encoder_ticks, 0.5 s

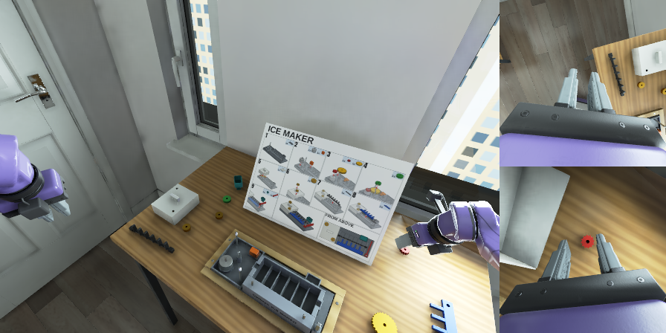R joints 71 48 105 81 52 79 -13, 648 -259 51, 34 15 -93, 40 -92 0, 43. L joints 122 120 87 129 22 136 3, 312 548 231, 23 29 -93, 78 -62 0, 21. Torso joints 692. Base. Camera 131 29 639, 73 27 -63, 34 -94 0
2850,2589,3242,2966,2634,2944,1897,43,3431,3413,3033,3517,2300,3595,2084,21,692,0,0,2048

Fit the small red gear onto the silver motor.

2836,2580,3242,2941,2638,2920,1891,43,3431,3413,3033,3517,2300,3595,2085,21,692,0,0,2048
